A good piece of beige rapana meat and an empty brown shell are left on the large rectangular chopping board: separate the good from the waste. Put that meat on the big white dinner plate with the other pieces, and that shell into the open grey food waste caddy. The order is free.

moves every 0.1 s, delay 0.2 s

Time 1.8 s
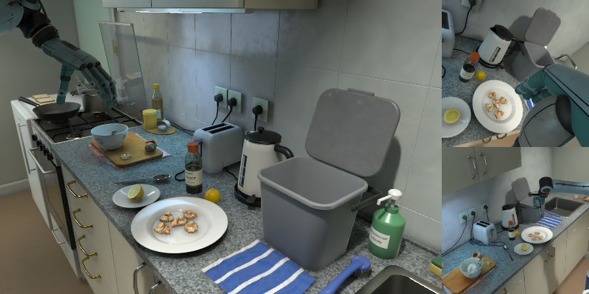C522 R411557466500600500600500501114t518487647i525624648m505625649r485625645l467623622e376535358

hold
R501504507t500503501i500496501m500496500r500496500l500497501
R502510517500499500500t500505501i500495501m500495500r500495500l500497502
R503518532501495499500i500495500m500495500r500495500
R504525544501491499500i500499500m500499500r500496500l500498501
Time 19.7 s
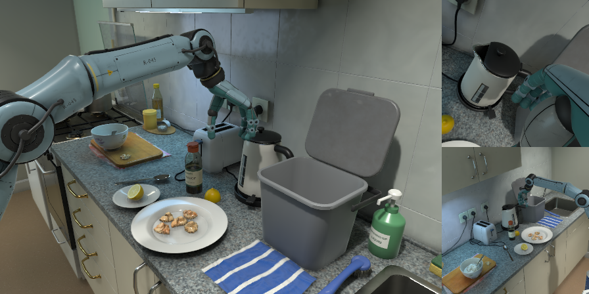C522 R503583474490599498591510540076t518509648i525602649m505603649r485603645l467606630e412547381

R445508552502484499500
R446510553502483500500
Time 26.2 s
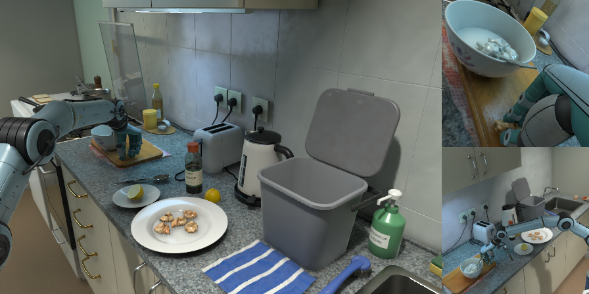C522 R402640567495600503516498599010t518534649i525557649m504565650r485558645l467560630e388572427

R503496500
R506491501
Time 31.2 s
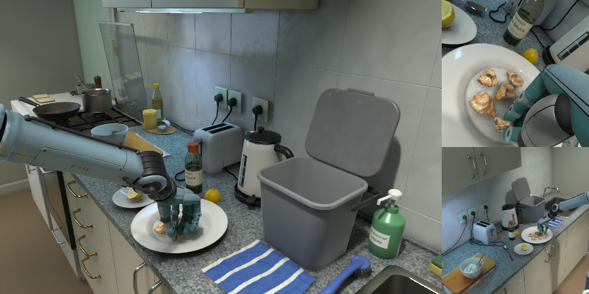C522 R470641440500600500541500591003t517539648i525561650m505561649r485558645l467560630e385539348

Rt501507498i500495498m500501500r499502500l500502500
Rt501499500i501510502m500510501r499512501l499509501
Rt501490500i500513500m500519501r500523500l500518501
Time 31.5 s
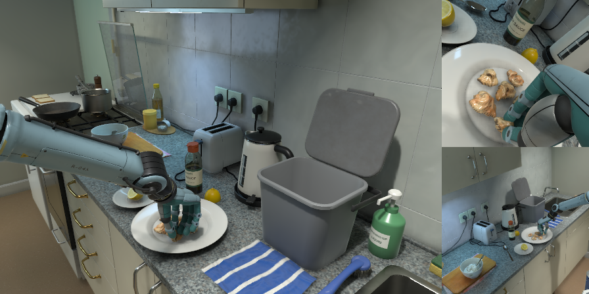C522 R470641440500600500541500591003t517539648i525561650m505561649r485558645l467560630e385539348

Rt501488500i499515499m500521501r500524500l500519500
Rt500489500i499517499m500514499r501515499
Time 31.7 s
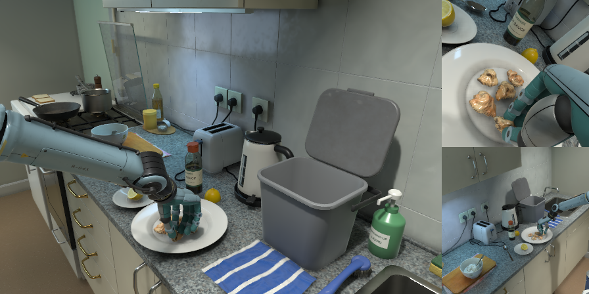C522 R470641440500600500541500591007t517539648i526564650m505564649r485561645l467563630e385539348

Rt500495500i500512499l501509499
Rl501507500
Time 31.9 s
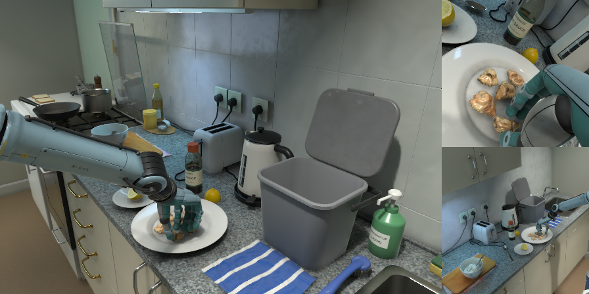C522 R470641440500600500541500591031t518530648i525575650m505582650r485582645l467579631e385539348

Rr500501500
Rl500503500
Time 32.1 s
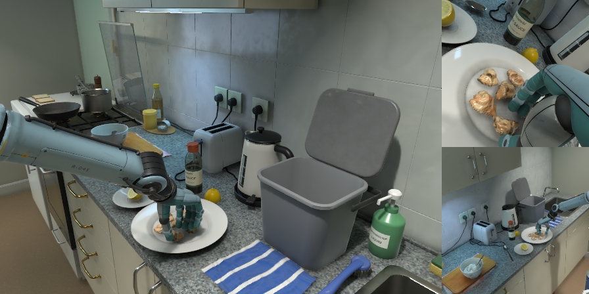C522 R470641440500600500541500591040t518527648i525584649m505585649r485585645l467584630e385539348

hold
R500495500
R500488500
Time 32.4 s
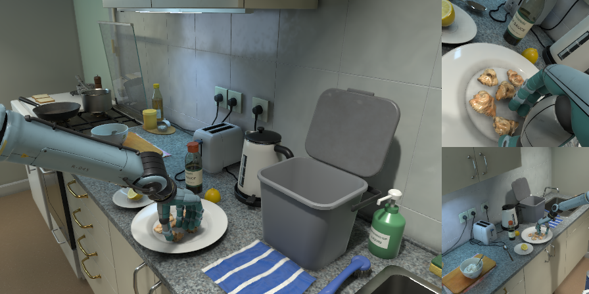C522 R470641440500600500541500591040t518526648i525584649m505585649r485585645l467587630e385539348

R500476500
R499466499
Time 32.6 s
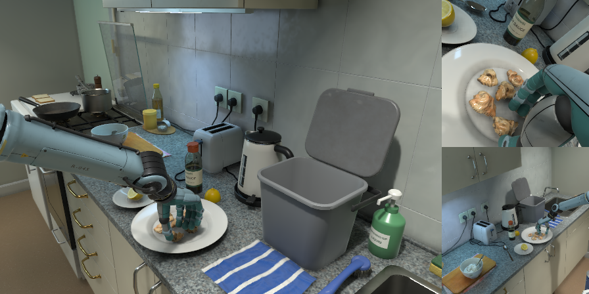C522 R470640440500600500541500591040t518526648i525584649m505585649r485585645l467588630e385539348

R498458498
R496453497
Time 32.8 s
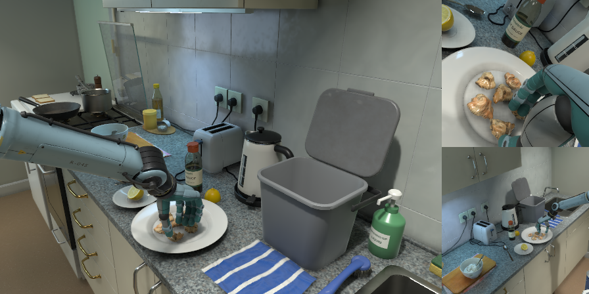C522 R470637440500600500541500591040t518526648i525584649m505585649r485585645l467588630e384538347

R494452495
R493454494
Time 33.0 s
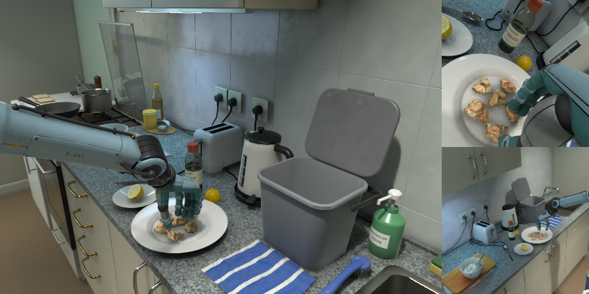C522 R470630440500600500541500591040t518526648i525585649m505585649r485585645l467588630e382537346

R492461494
R492467494
